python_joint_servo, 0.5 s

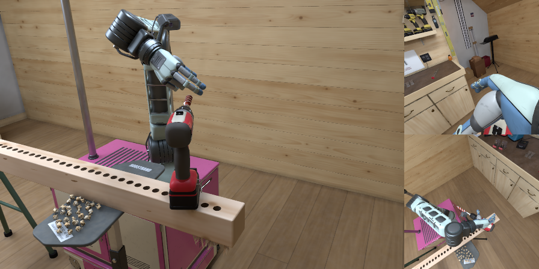R joints 44 5 -17 79 52 69 2, 684 -462 1253, 56 55 -62, 64 -76 -9, 81, tips 13 -11 103, 20 89 104, 5 90 105, -9 33 56, -18 33 50. Camera 1095 -1138 1446, -47 79 -39, 87 50 -4
arm.servo_j([0.768, 0.079, -0.302, 1.380, 0.903, 1.206, 0.041])
arm.gripper.move(0.081)
arm.move_thumb(0.013, -0.011, 0.103)
arm.move_index(0.020, 0.089, 0.104)
arm.move_middle(0.005, 0.090, 0.105)
arm.move_ring(-0.009, 0.033, 0.056)
arm.move_little(-0.018, 0.033, 0.050)

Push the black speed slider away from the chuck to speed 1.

arm.servo_j([0.877, 0.093, -0.391, 1.476, 1.048, 1.222, 0.118])
arm.move_thumb(0.013, -0.010, 0.103)
arm.move_ring(-0.009, 0.034, 0.056)
arm.move_little(-0.018, 0.032, 0.051)
